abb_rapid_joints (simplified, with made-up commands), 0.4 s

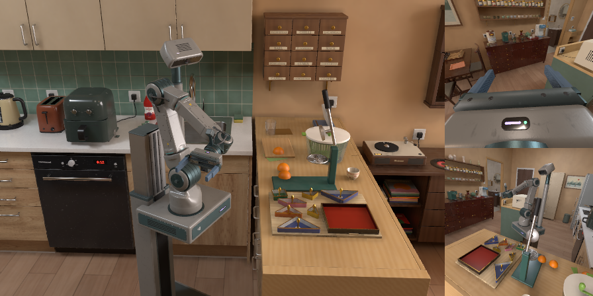R joints -2 -20 -10 142 -92 78 -63, 295 -262 402, 7 -99 -14, -99 -8 7, 110. Torso joints 545. Base. Camera 1116 -1389 1108, -48 78 -40, 85 52 -1
MoveAbsJ [-2.4,-20.4,-10.3,141.7,-92.1,78.1,-63.2], v10, fine, tool0;
g_MoveTo 110.0;
Set_torso [544.7];
Set_base [0.0,0.0,0.0];

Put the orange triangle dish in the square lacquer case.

MoveAbsJ [-2.4,-20.5,-10.3,141.8,-92.1,78.1,-63.2], v300, fine, tool0;
Set_base [33.2,3.5,12.9];
